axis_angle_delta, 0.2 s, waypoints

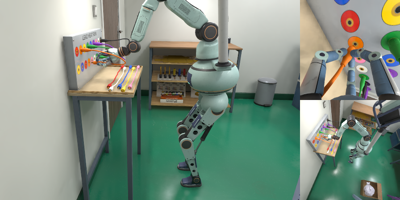R 661 97 943, 92 -3 -39, 25 -72 65, 13, tips 0 -16 145, 8 5 142, -13 12 145. Base. Camera 273 1530 1245, 4 -93 -36, -100 -4 1

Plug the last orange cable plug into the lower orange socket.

position: 0.7 0.0 0.1; rotation: -0.30 -0.84 0.45 1.1; gripper: 0.9; thumb: 0.0 2.3 -1.3; index: -2.1 -1.2 -1.7; middle: 2.7 -2.1 -2.2
base: 0.0 0.0 0.0
